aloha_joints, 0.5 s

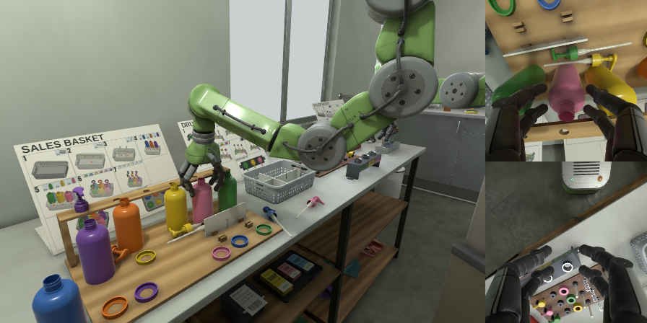R joints -1 -9 81 35 129 136 39, 528 -192 1039, 0 0 -100, 0 100 0, 41, tips 18 -29 147, 18 28 147, -18 28 147, -18 -28 147. L joints 51 -9 43 78 140 128 13, 374 518 964, 18 5 -98, -31 95 0, 58, tips 19 37 146, 18 -37 146, -18 -37 147, -18 37 147. Torso joints 835. Base. Camera -348 569 1276, 92 -22 -31, -23 -97 0
[0.891, -0.159, 0.746, 1.355, 2.452, 2.233, 0.229, 0.46, 0.019, 0.037, 0.146, 0.018, -0.037, 0.146, -0.018, -0.037, 0.147, -0.018, 0.037, 0.147, -0.011, -0.162, 1.412, 0.619, 2.245, 2.381, 0.685, 0.32, 0.018, -0.029, 0.147, 0.018, 0.028, 0.147, -0.018, 0.028, 0.147, -0.018, -0.028, 0.147, 0.835, 0.000, 0.000, 0.000]

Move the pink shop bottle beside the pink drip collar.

[0.887, -0.144, 0.698, 1.351, 2.495, 2.161, 0.273, 0.46, 0.019, 0.037, 0.146, 0.018, -0.037, 0.146, -0.018, -0.037, 0.146, -0.018, 0.037, 0.146, -0.011, -0.162, 1.412, 0.619, 2.244, 2.381, 0.685, 0.33, 0.018, -0.029, 0.147, 0.018, 0.028, 0.147, -0.018, 0.028, 0.147, -0.018, -0.028, 0.147, 0.835, 0.000, 0.000, 0.000]
